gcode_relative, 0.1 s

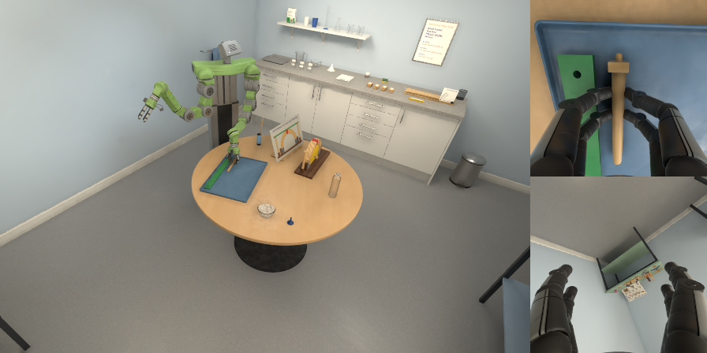R 268 -713 381, 24 -66 -71, 94 -3 34, 126, tips 18 -74 147, 18 74 147, -18 74 147, -18 -74 147. L 505 -125 21, -2 1 -100, 68 74 0, 11, tips 18 13 146, 18 -14 145, -18 -14 146, -18 13 145. Base. Camera 2280 -773 1332, -70 37 -61, 43 90 6

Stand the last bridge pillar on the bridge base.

T2 G91 G1 X0.0 Y0.0 Z0.0 A0.0 B0.0 C0.0 S0.2
T2 M100 (index) 0.0 0.2 -1.2
